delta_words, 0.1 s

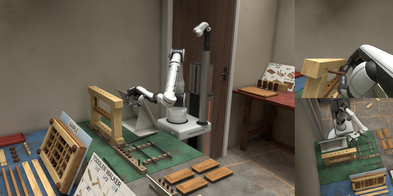R -136 548 1738, -80 58 17, -38 -71 60, 0, tips 24 50 154, 26 79 157, 9 64 89, -14 61 80, -31 59 72. Base. Camera 1595, 0 29 96, 100 0 0

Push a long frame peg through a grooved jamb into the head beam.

R left 1 near 1 tipnear 1 cw 1 tipleft 1 close 1t501506498i501494497m500500500r500500500l501500501 B500500500
